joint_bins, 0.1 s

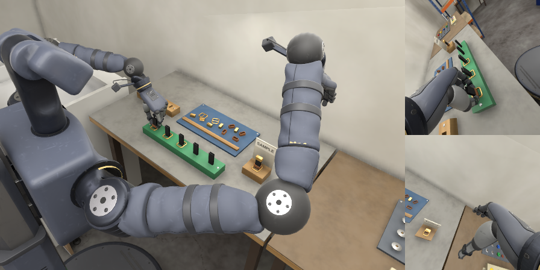R joints 118 54 -83 86 -95 90 -149, 579 -321 333, 0 0 -100, 100 0 0, 96, tips 15 -12 123, 21 106 124, 4 106 125, -13 107 122, -28 104 102. L joints 96 63 -100 118 110 -52 -35, 434 168 49, 0 1 -100, -15 99 1, 8, tips 15 -31 124, 15 -65 125, 7 -45 63, -10 -43 56, -22 -42 51. Torso joints 563. Base. Camera -74 -611 802, 53 54 -66, 73 -68 3

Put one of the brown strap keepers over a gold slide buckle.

128 128 128 128 128 128 128 255 128 128 128 128 128 128 128 128 128 128 128 128 128 128 128 128 128 128 128 128 128 128 26 128 131 128 128 125 128 128 128 128 128 128 128 128 128 128 128 128 128 128
